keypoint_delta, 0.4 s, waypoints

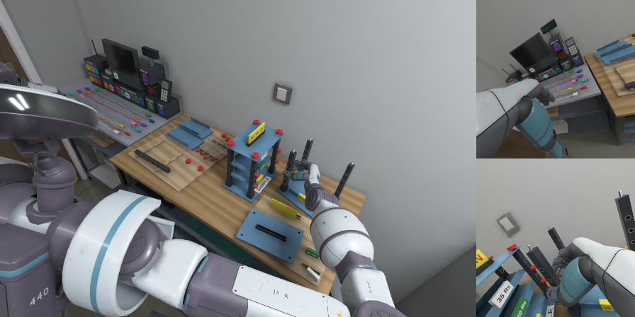R 262 742 757, -58 47 67, 73 -6 68, 33, tips 21 31 153, 34 85 155, 9 85 155. L -776 648 963, 0 100 -1, -26 -1 -97, 119, tips 21 14 152, 30 -130 154, 6 -130 154. Base. Camera 890, 3 67 74, 100 -5 0

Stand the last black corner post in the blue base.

R521465457506511497499512491t500500500i500499500 Li500500500m500500500 B500500500
